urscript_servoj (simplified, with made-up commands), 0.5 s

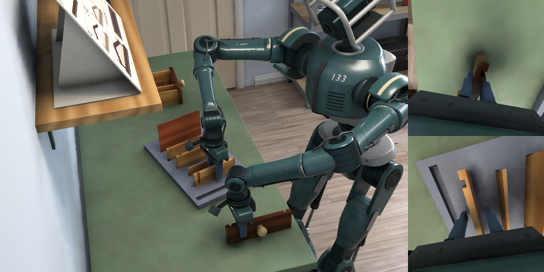R joints 98 35 -116 100 -87 68 -114, 456 -152 47, 0 0 -100, -5 -100 0, 40. L joints 94 19 -116 69 -75 70 -151, 546 121 38, -5 1 -100, -29 -96 1, 16. Torso joints 415. Base. Camera 1258 1126 1281, -42 -70 -58, -83 55 -6
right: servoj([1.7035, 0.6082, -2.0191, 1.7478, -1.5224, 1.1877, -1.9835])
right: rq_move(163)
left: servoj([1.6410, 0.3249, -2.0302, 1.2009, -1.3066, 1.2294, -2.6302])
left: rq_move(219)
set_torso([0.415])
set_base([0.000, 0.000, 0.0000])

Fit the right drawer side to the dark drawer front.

right: servoj([1.7035, 0.6091, -2.0186, 1.7479, -1.5225, 1.1882, -1.9883])
right: rq_move(254)
left: servoj([1.6356, 0.3213, -2.0300, 1.1923, -1.3021, 1.2337, -2.6373])
left: rq_move(255)
set_base([0.000, 0.000, -0.0001])
